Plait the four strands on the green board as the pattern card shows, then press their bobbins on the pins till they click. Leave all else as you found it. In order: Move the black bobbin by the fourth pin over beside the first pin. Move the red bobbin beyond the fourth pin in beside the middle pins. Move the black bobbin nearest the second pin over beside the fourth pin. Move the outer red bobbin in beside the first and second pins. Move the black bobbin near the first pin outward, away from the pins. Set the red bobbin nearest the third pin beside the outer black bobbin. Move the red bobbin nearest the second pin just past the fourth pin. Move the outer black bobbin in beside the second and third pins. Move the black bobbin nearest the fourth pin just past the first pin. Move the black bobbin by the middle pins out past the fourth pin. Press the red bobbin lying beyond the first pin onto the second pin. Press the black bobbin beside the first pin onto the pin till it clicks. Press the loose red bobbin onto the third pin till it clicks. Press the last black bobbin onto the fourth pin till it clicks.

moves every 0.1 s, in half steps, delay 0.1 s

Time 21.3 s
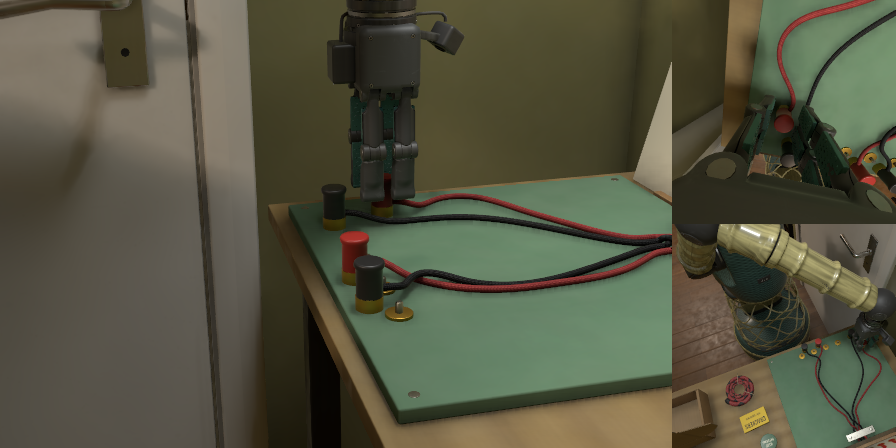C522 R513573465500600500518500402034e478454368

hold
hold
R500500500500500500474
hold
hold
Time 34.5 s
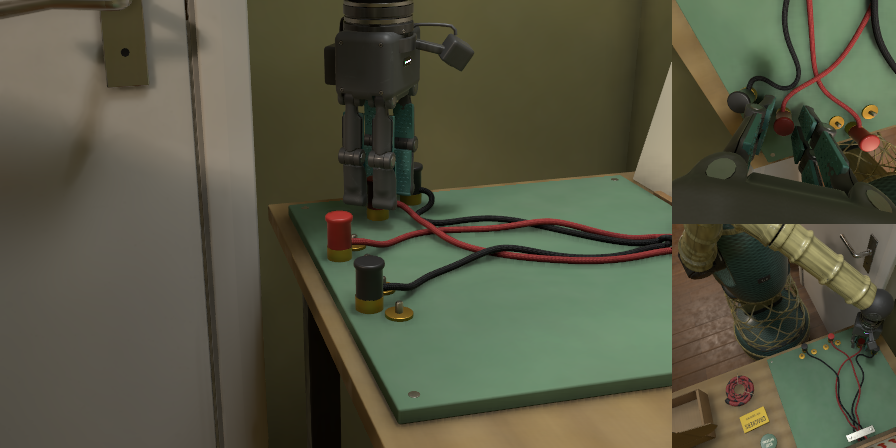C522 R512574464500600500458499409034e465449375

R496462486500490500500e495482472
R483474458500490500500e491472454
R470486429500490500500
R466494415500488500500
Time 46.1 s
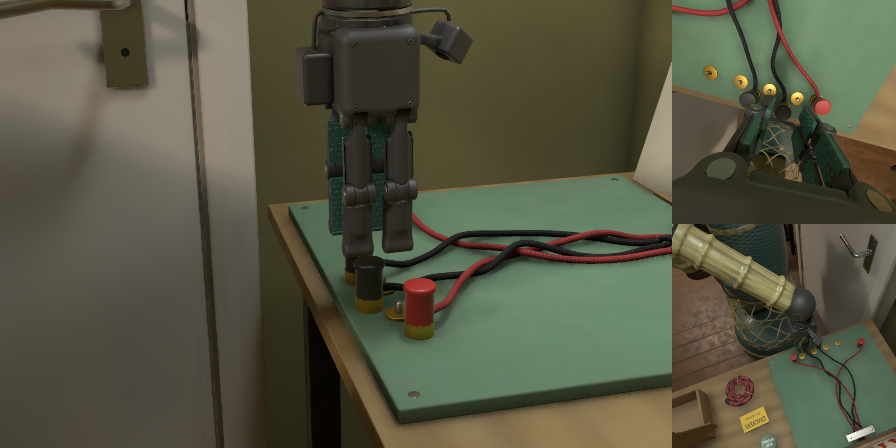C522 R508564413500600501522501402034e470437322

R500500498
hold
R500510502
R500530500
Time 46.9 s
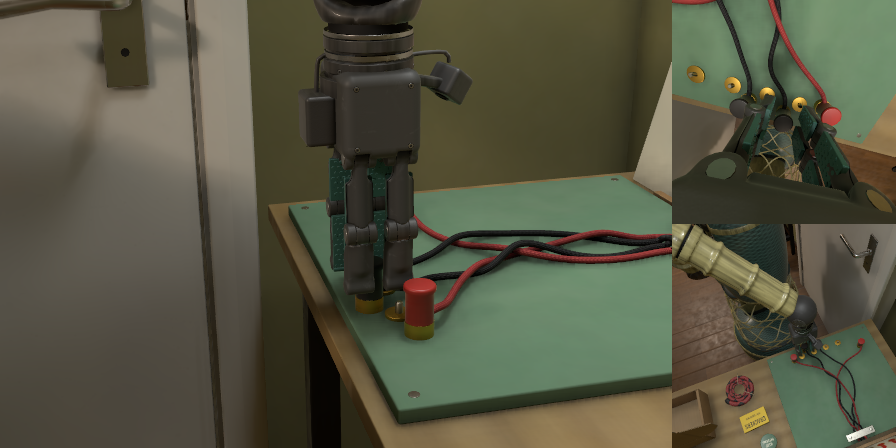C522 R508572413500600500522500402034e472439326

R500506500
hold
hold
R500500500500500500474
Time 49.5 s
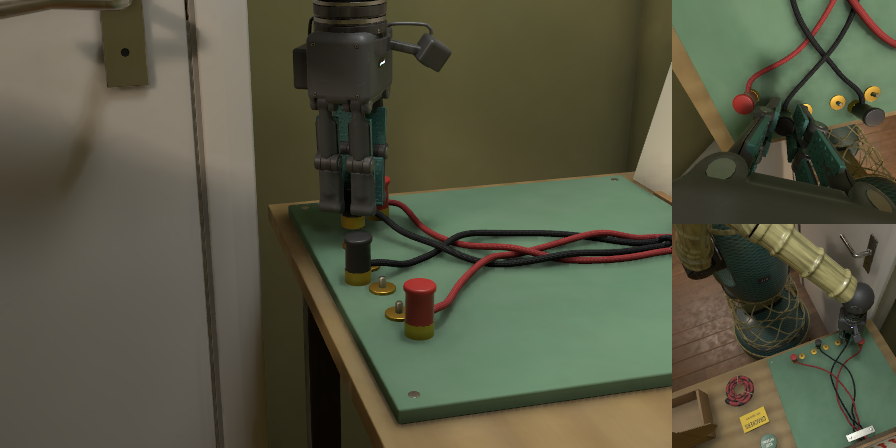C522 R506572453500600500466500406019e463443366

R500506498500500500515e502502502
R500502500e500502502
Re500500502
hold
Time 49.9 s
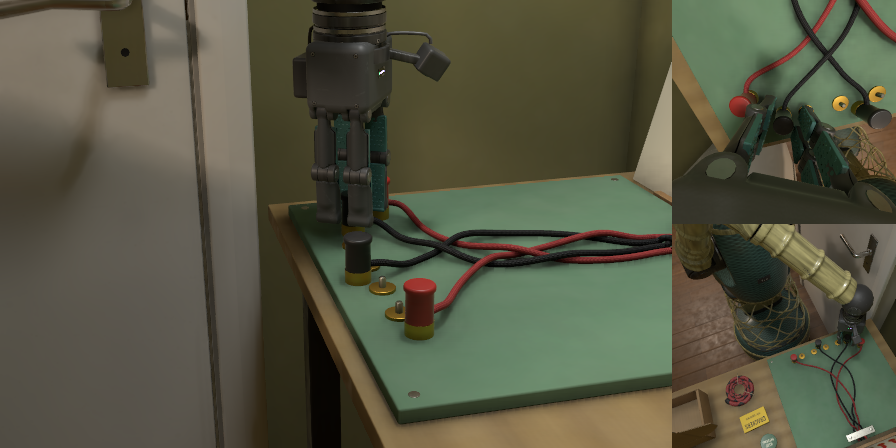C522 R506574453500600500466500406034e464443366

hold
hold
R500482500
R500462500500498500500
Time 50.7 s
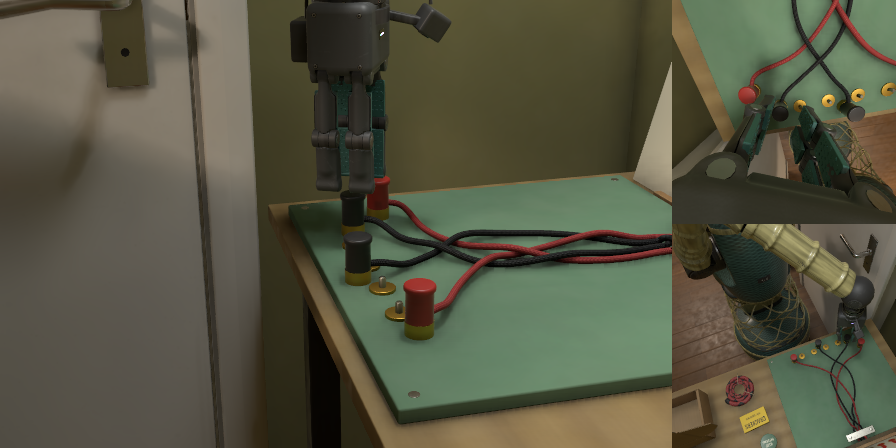C522 R506566452500600500473500404034e463441361

R500494410498474500500e514484416
R500500412500474500500
R500506428500474500500
R501506446498476500500
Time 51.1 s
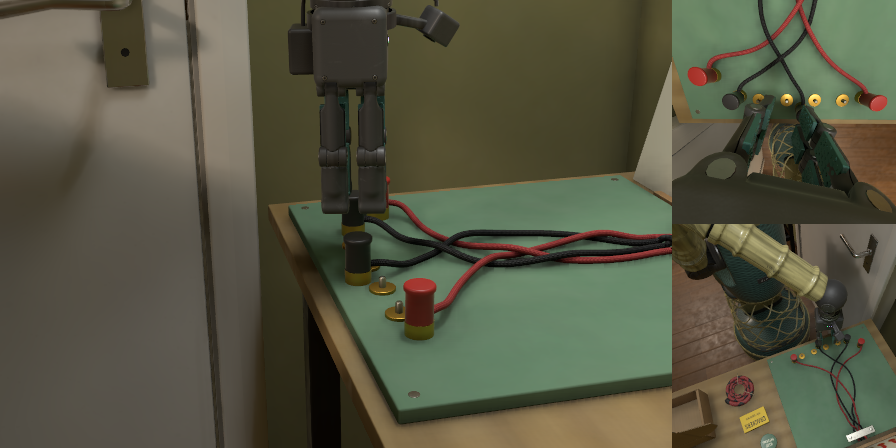C522 R506564432500600501496501400034e465437343

R501504472498486500500
hold
hold
hold
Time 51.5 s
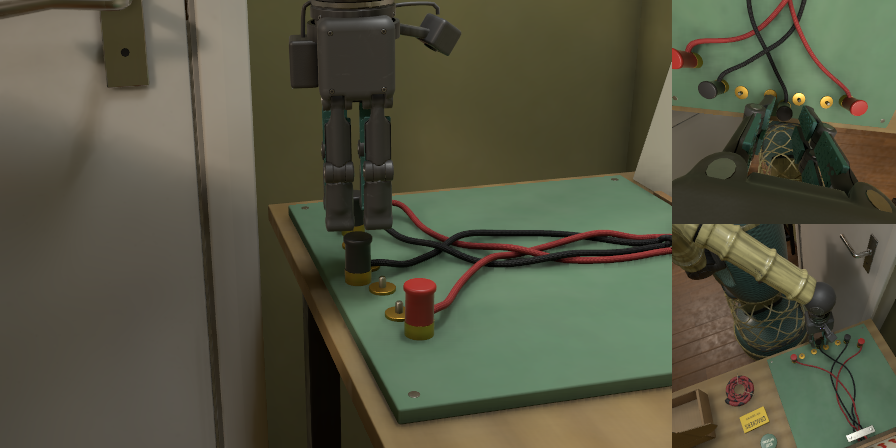C522 R506565426500600500504500400034e467437336

R500520500
R502538500
R502540500
R500532500e516510512
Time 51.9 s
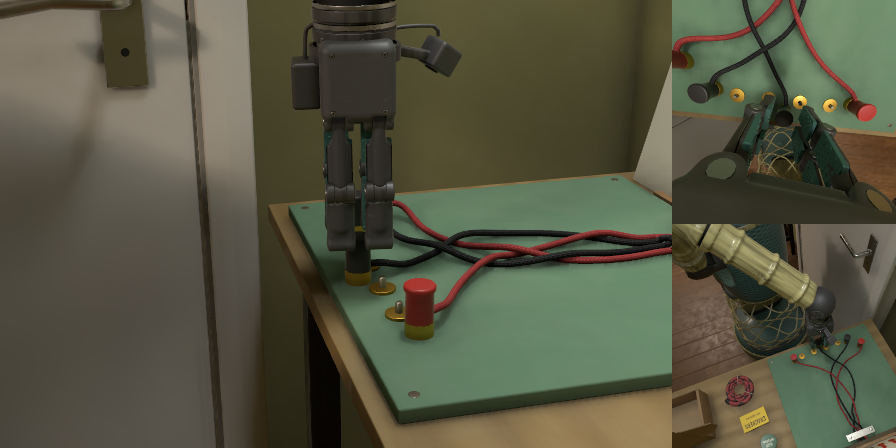C522 R506569426500600500504500400034e468438339

R498520498e514508506
R500512500e506504504
Re500502502
hold
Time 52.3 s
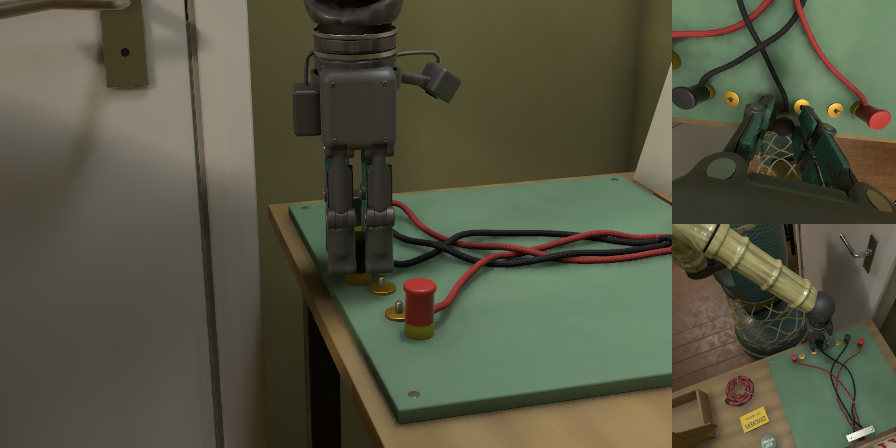C522 R506574426500600500504500400034e471440340

R500498500500500500474
hold
hold
hold
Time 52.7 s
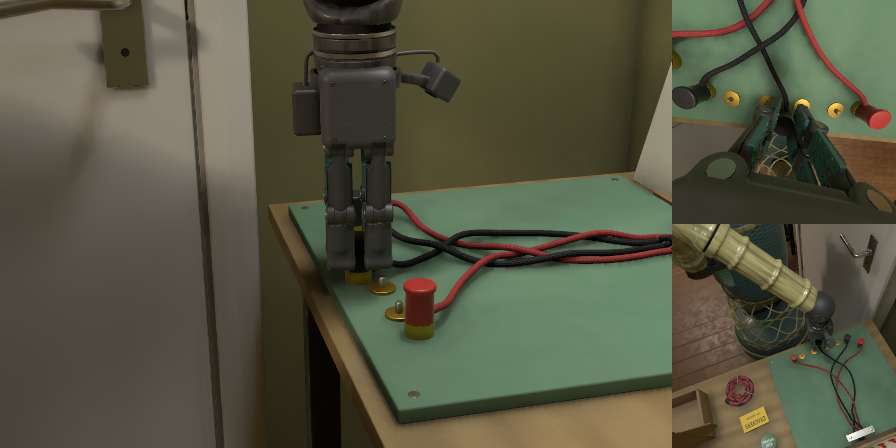C522 R506574426500600500504500400019e470440340

hold
hold
R500488500
R500474498500498500500
R508468492500486500500
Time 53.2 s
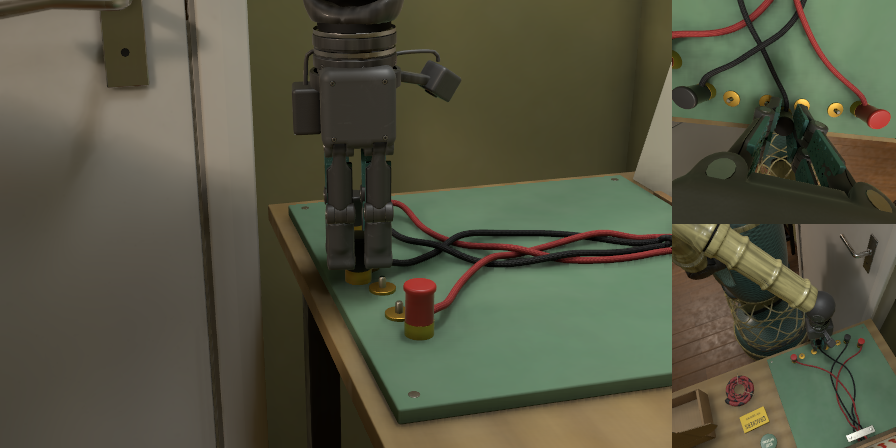C522 R506573426500600500504500400019e470439340

R516474484500474500500
R527484473500468502500
R533492467498468502500
R535496465500468500500
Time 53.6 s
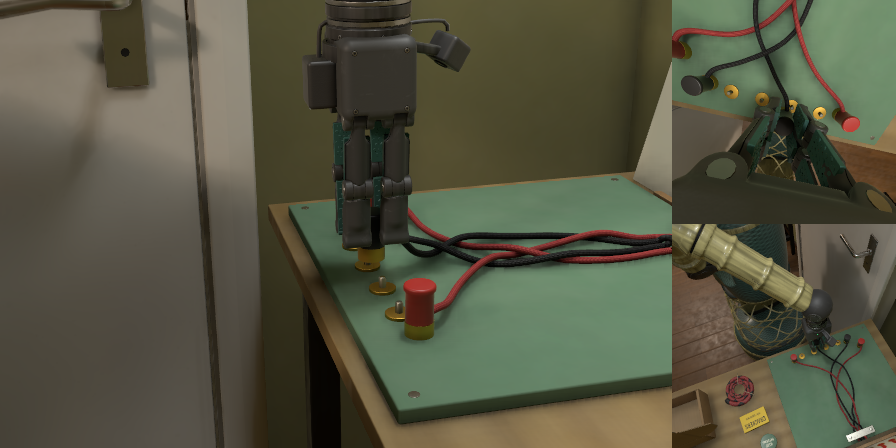C522 R510568423500600500521500402019e473440332

R537496461500468498500e535520445
R551498449500468500500
R565500435498468500500
R554504419498468500500
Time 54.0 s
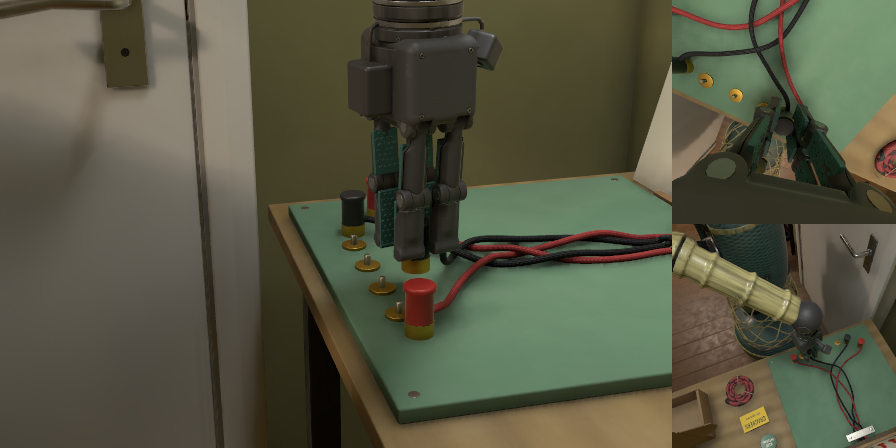C522 R519567414500600500544500410019e481445319

R530508413500468500500e518524410
R513518436500468500500e518526430
R505528466498470500500e519524464
R502526490498482498500
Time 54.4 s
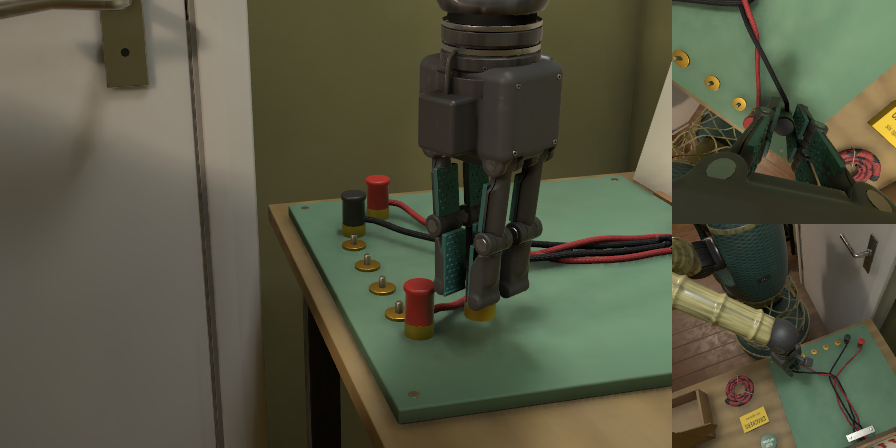C522 R527569397500600501565501424019e486451301

R500518498
R498510500500498500500
R500506502500500500515
hold
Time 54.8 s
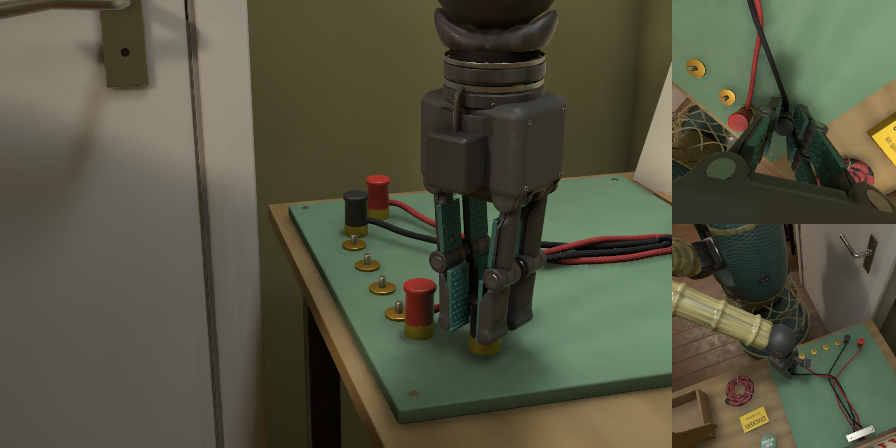C522 R528574395500600500571500430019e488453301

R498498500
hold
hold
hold
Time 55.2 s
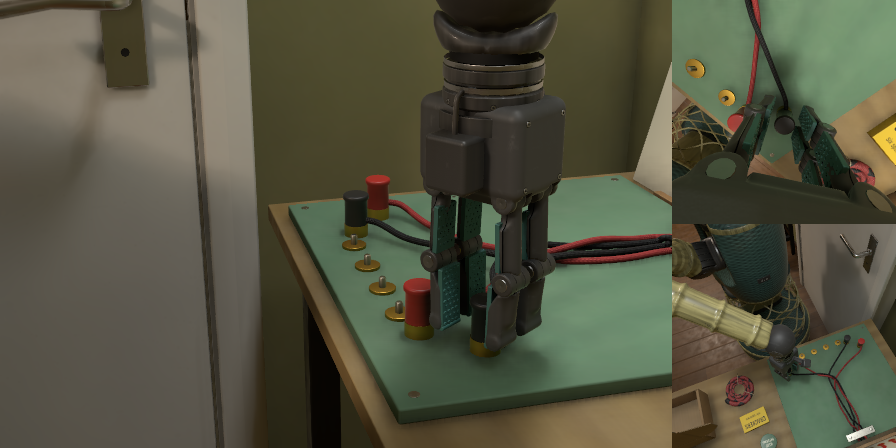C522 R528574395500600500571500429034e488452301

R500480500
R500462500
R498456504500502500500
R494462514500506502500
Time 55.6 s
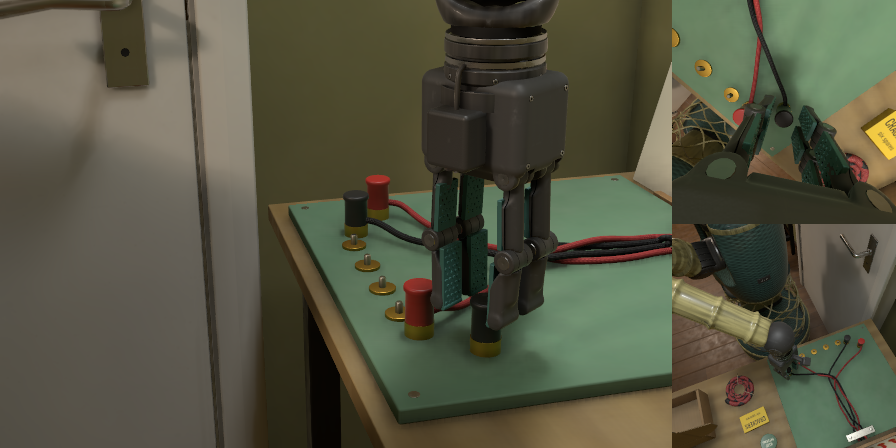C522 R528570395500600500571500429034e486451300

R489474546500508502500e499490534
R484484580500508500500e505492566
R480494596498506500500e504494586
R478500597500506500500e502496588
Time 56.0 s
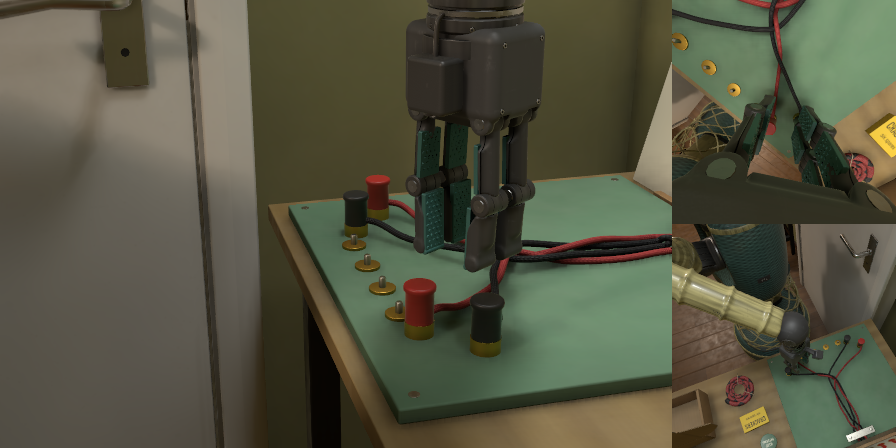C522 R525564408500600500567500425034e485449307

R478500593500506498500e500498584
R478500593500508500500
R478500595502508500500
R478500595502506500500
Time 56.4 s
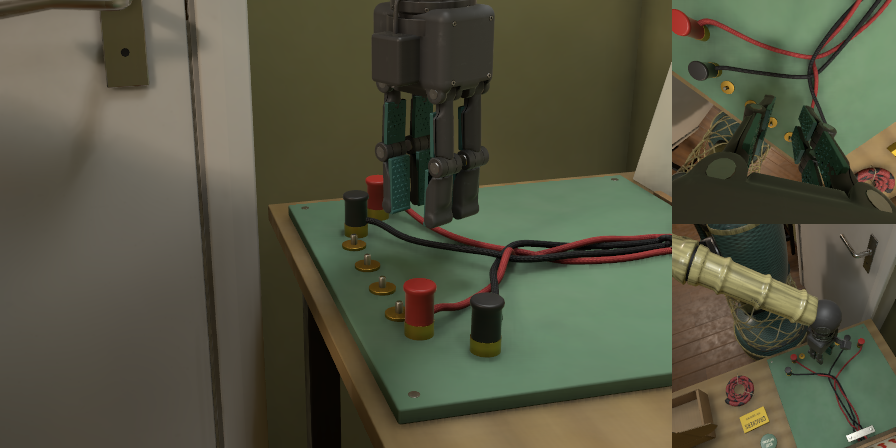C522 R520564428500600499562499422034e485449326

R478500593502506500500e498510580
R480502592502508500500e498512578
R480502594502508500500e494514580
R478504591502506500500e492518578
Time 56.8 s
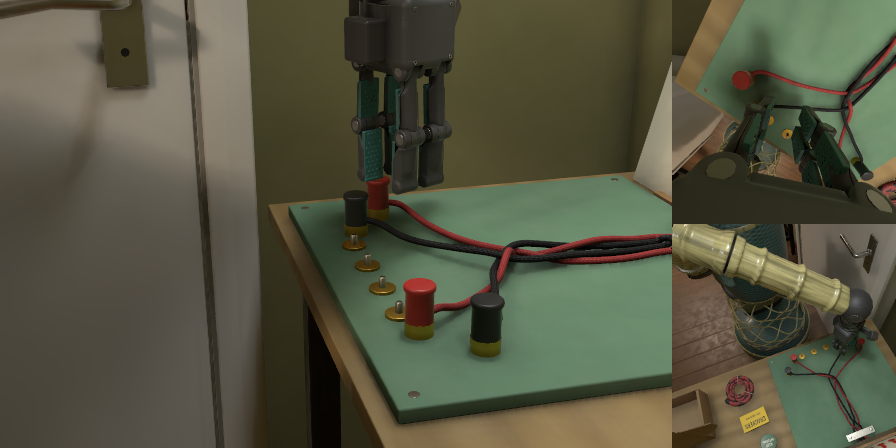C522 R516564449499600499558500419034e484450345

R482506574500506498500e491516564
R487506554500506498500
R495502528502504500500
hold
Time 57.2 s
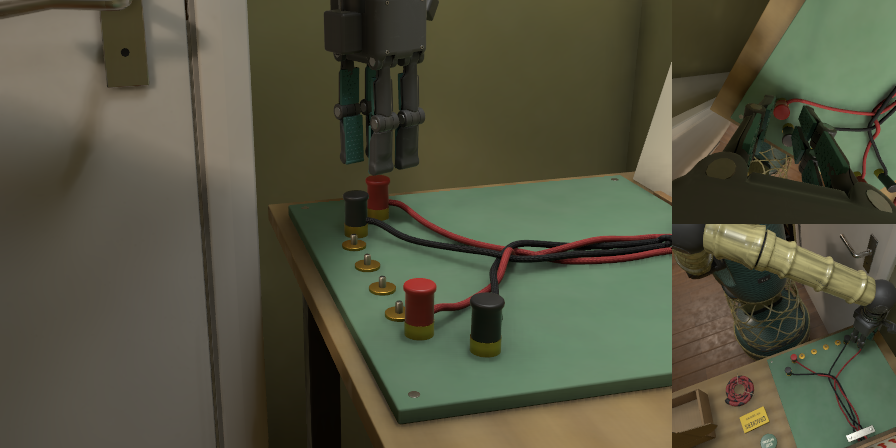C522 R512565464500600499554499416034e482454360

hold
hold
R498520500
R500538500
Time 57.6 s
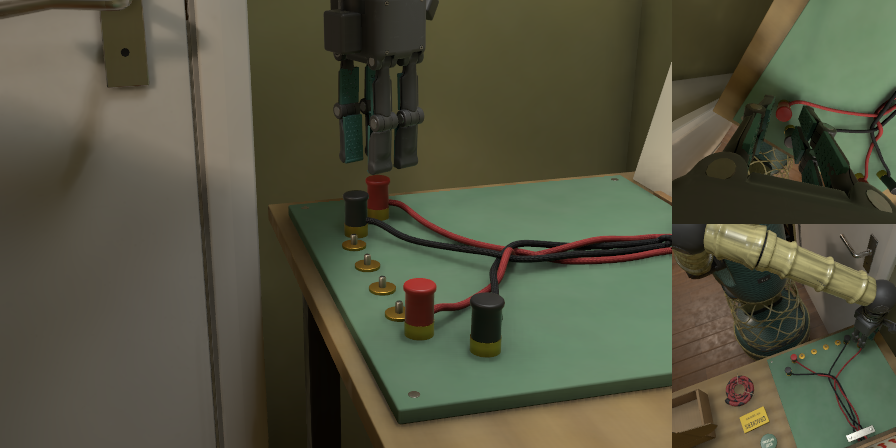C522 R512565464500600500554500416034e483454360

R500542500
R500532500
R498520500
R500510500
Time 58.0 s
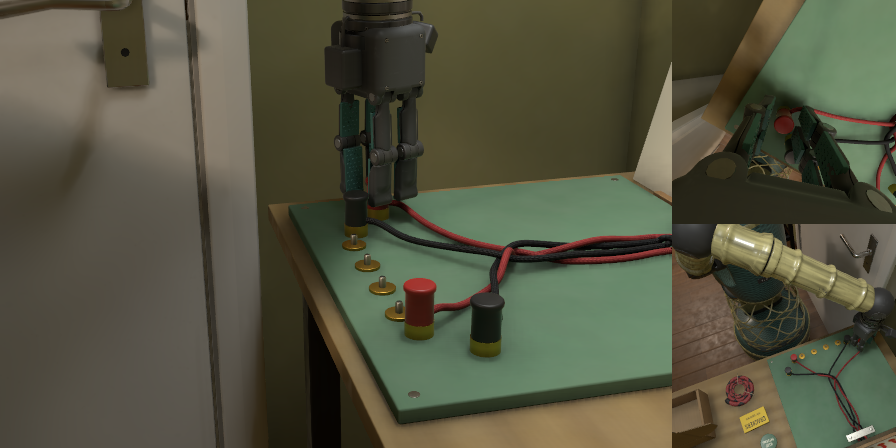C522 R512573464500600500554500416034e484456363

hold
hold
R500500500500502500474
hold
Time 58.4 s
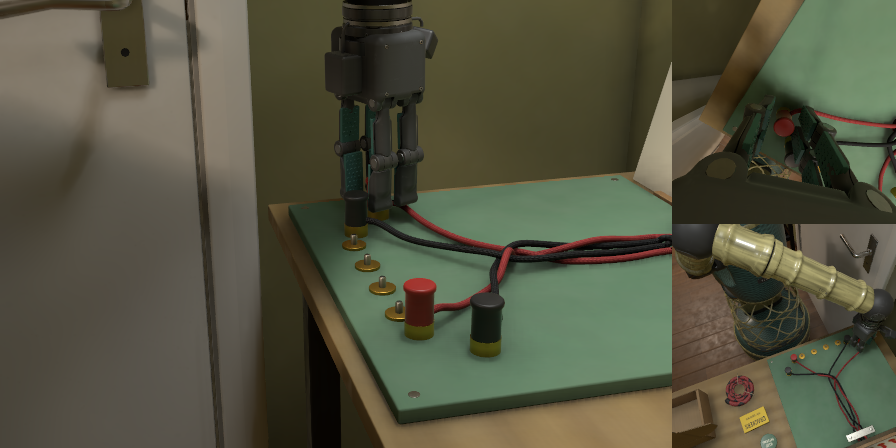C522 R512574464500600500554500416034e484457363

hold
hold
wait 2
R498486500
R500474498500498500500
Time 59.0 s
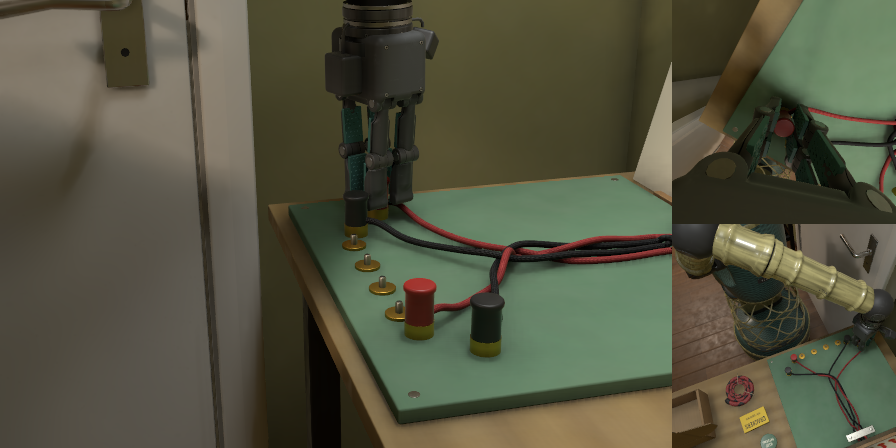C522 R512574464500600500553500415019e484457363

R504468488500494500500
R509472476500488500500e509494466
R519480456500486500500e517494450
R521490436500486500500e517492438
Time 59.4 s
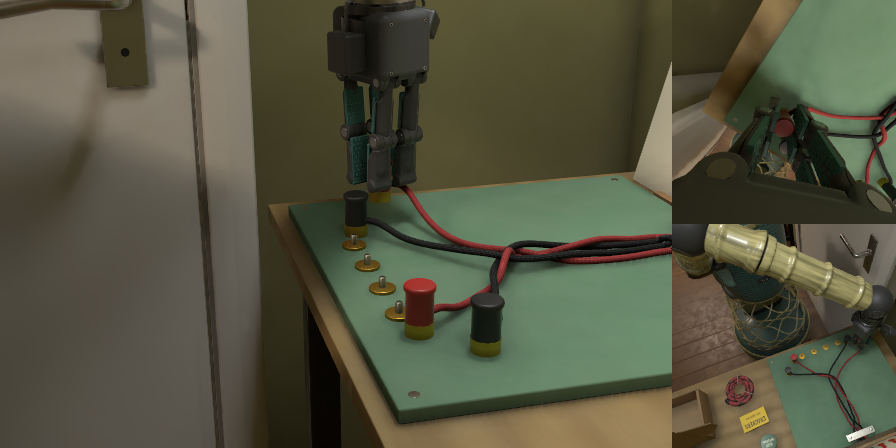C522 R513568461500600500558500418019e484455359

R504496426500486500500e508486432
R484498424500486500500e500480434
R472502427498486500500e495480436
R468508431498488500500e495484442
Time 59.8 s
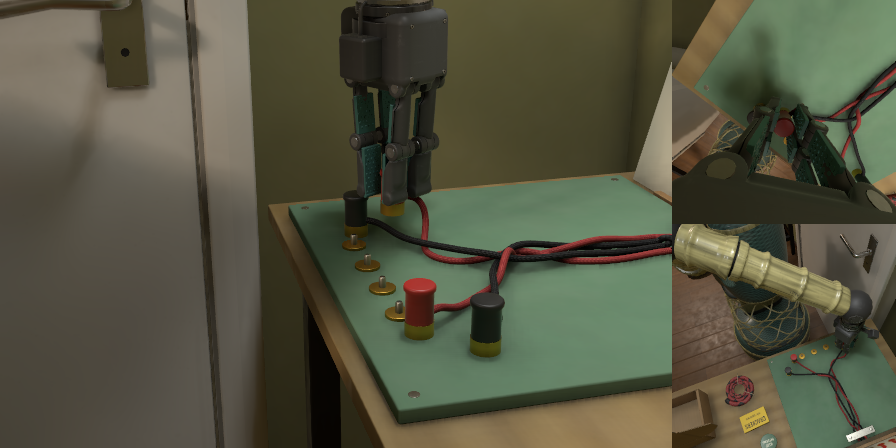C522 R514567446500600501566500425019e486451344

R475512445498488502500e499492454
R483510462498488502500
R492508482498492500500
R498502494
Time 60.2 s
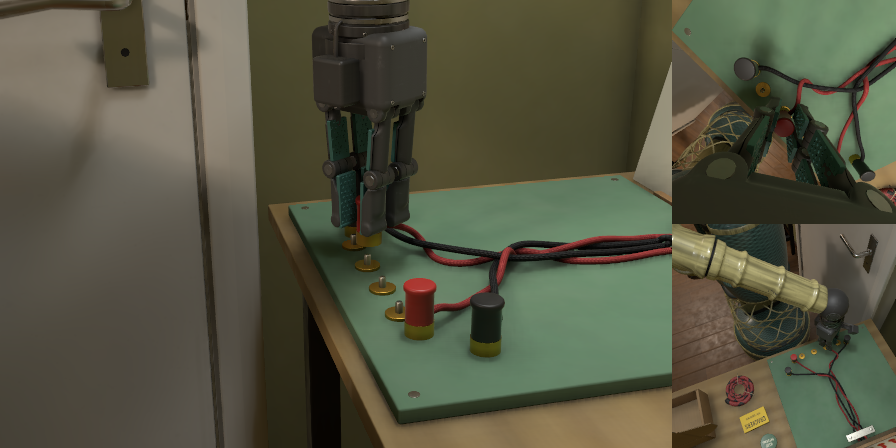C522 R509569434500600500572500431019e485449334

hold
hold
hold
R498504502
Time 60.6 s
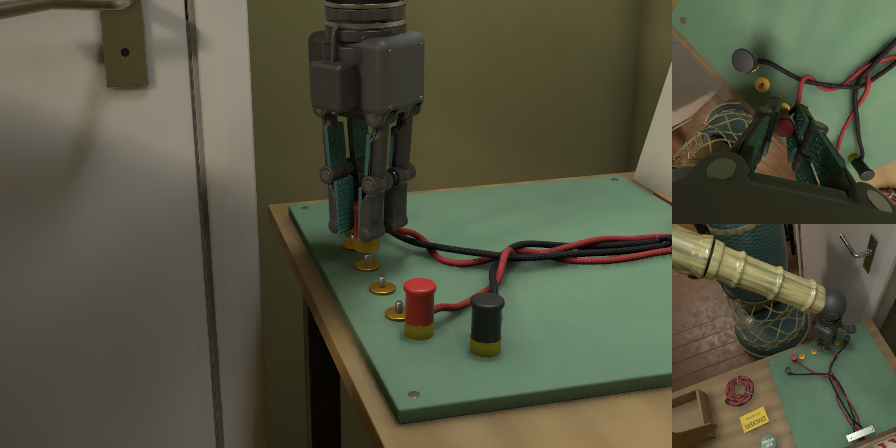C522 R509570433500600500574500432019e485449333

R498506504
R500508504
R500510502
R500510500
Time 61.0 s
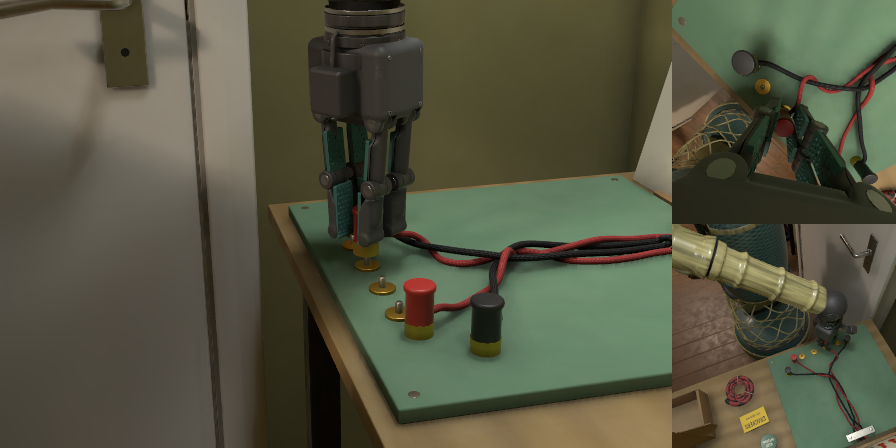C522 R508571434500600499574500432019e485449334

R500510500
R500510500
R498510500
R498510500
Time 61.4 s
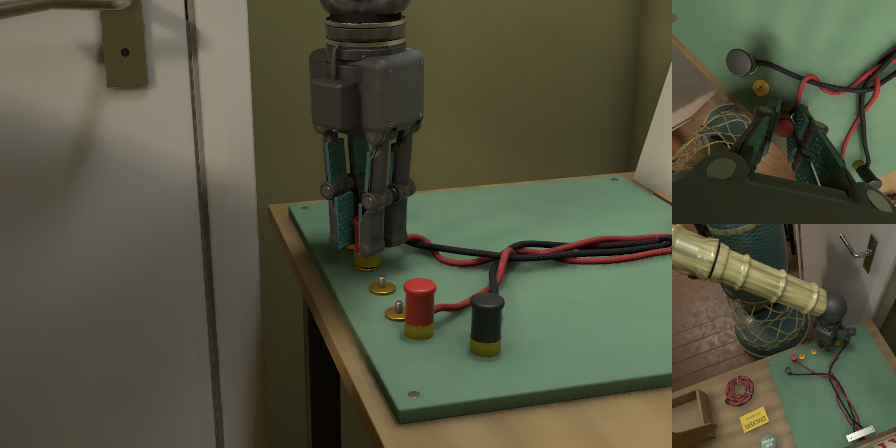C522 R509573433500600500574500432019e486450335

R498514500
R500518500
R500522500
R498526500
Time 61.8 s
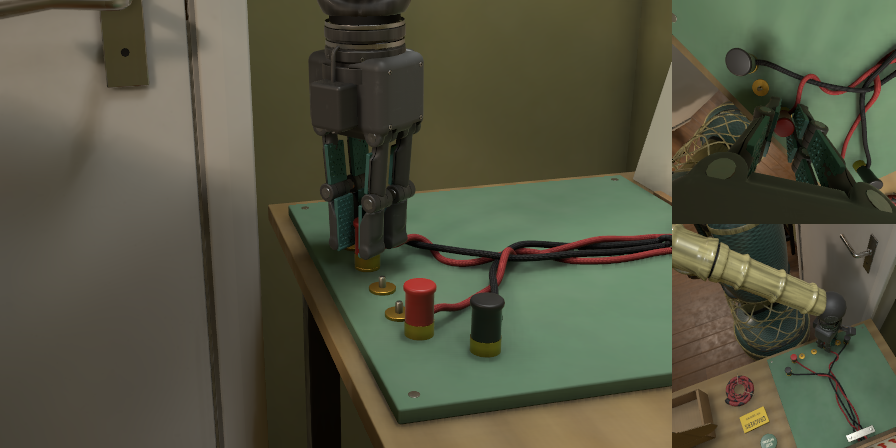C522 R509574433500600500574500432019e486450336

R500500502
hold
hold
hold
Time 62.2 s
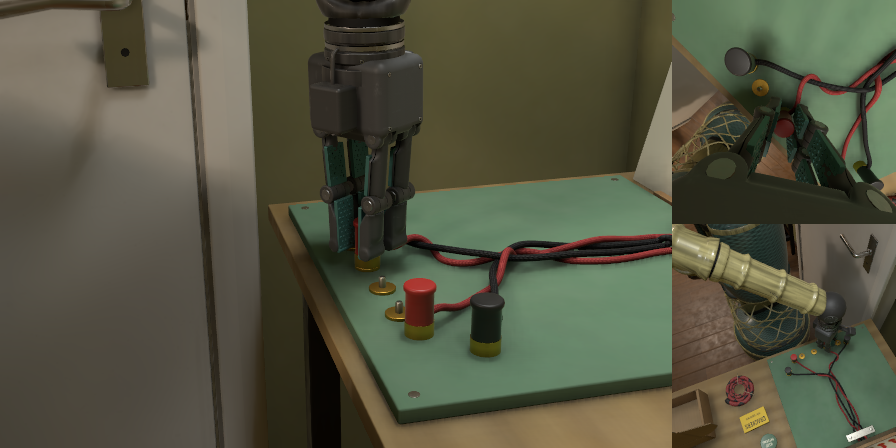C522 R509574433501600500574499432019e485449336

hold
hold
R498496502
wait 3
R500498500500500502514
hold
hold
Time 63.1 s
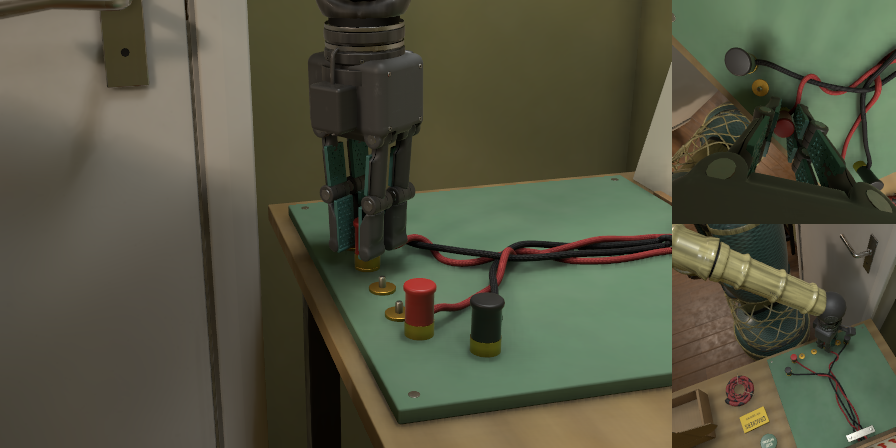C522 R509574433501600500574500432024e485449335

hold
R498496500
R498480500
R498462502
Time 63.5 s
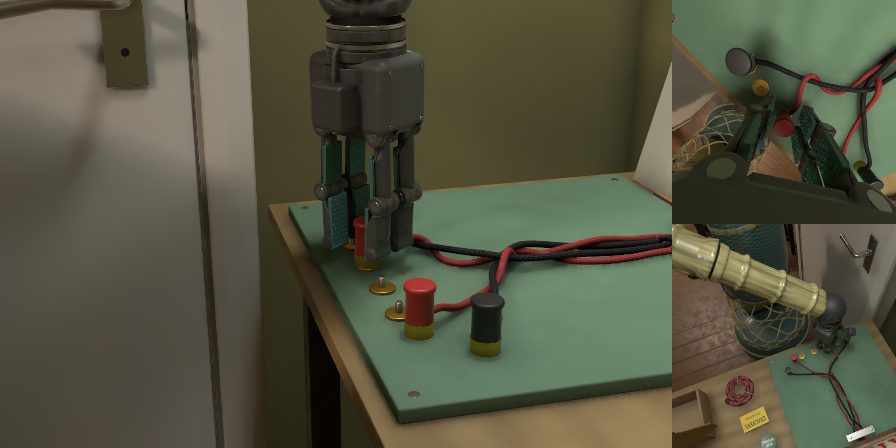C522 R508573433500600500574500432033e486450335

R498456506500512500500
R498464512500526500500e478482504
R499476530500532500500e479488526
R497486550500532500500e477492549
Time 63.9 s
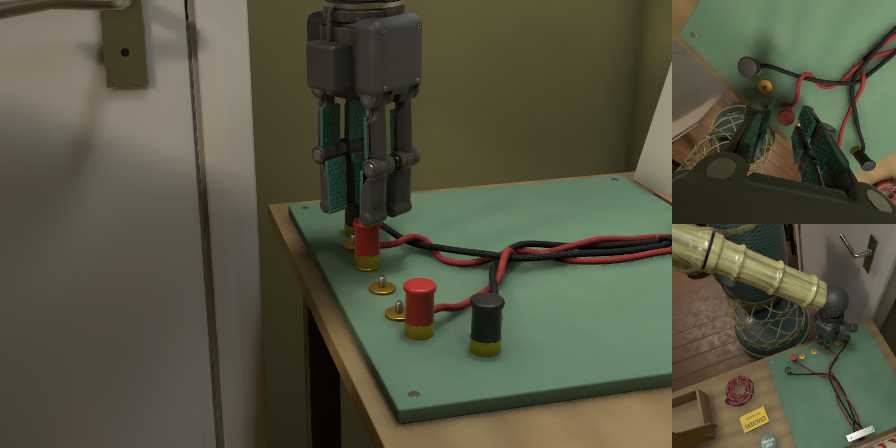C522 R508566434500600500569500428033e482446334

R493496558500530500500e479496560
R493502558500530500500e479498562
R495506554500532500500e479502560
R497506548502530498500e481504552
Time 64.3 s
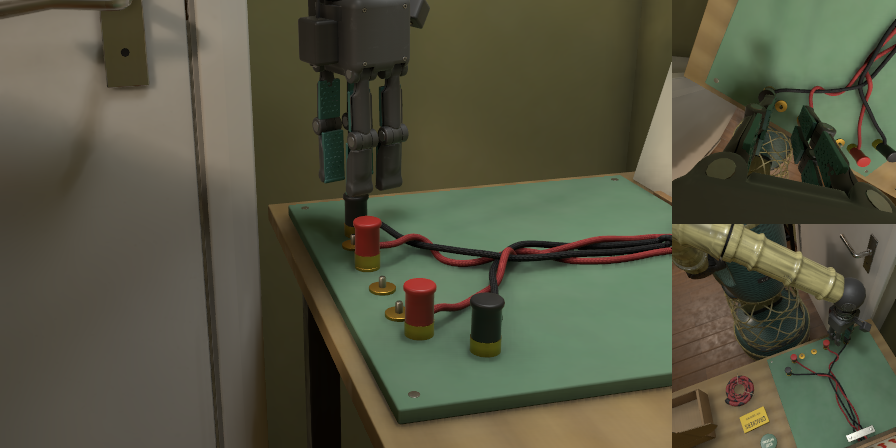C522 R507563445500600500550500413033e477445347

R497504530502518498500e489500530
hold
hold
hold
